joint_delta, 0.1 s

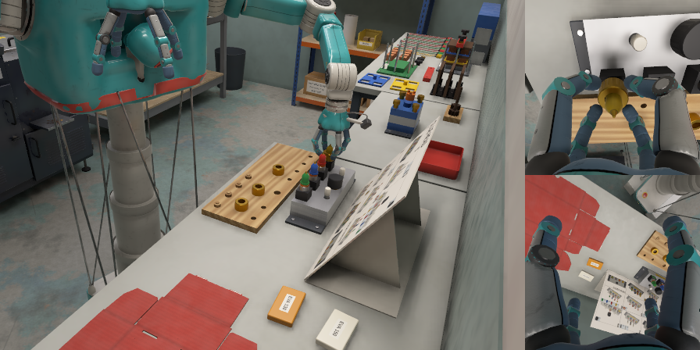R joints 97 60 -62 103 111 -104 -22, 416 -199 1242, 0 0 -100, 0 100 0, 126, tips 0 -73 123, 72 0 123, 0 72 123, -72 0 123. L joints 56 67 -74 98 -100 70 12, 442 361 902, 1 -1 -100, 85 -53 1, 39, tips 0 26 123, 26 0 123, 0 -26 124, -26 0 123. Torso joints 541. Base. Camera 1009 -571 1434, -57 65 -50, 73 68 6

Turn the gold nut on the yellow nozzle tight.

L485497520502489512789499t500500500i500500499m500500500r500500500 B500500500
